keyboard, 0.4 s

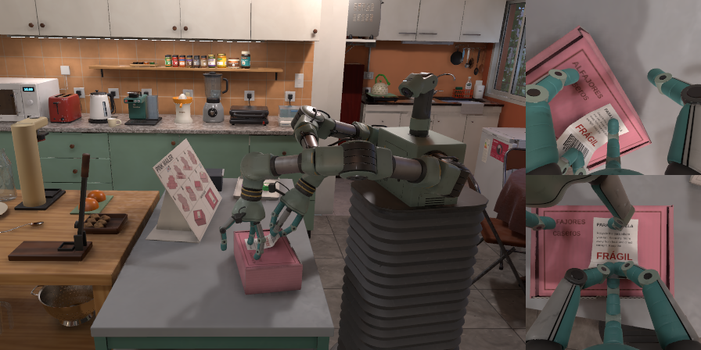R 50 575 1204, -52 85 -10, 25 26 93, 0, tips 0 -5 146, 5 4 147, -8 4 146. L -43 592 1135, -12 99 -8, -97 -13 -20, 97, tips 0 57 146, 49 -29 147, -49 -28 146. Base. Camera 693, 1 31 95, 100 -2 0

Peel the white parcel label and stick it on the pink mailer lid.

R> z24 thumb 0 -36 13 index 39 23 20 middle -37 21 19 L> middle -1 1 0
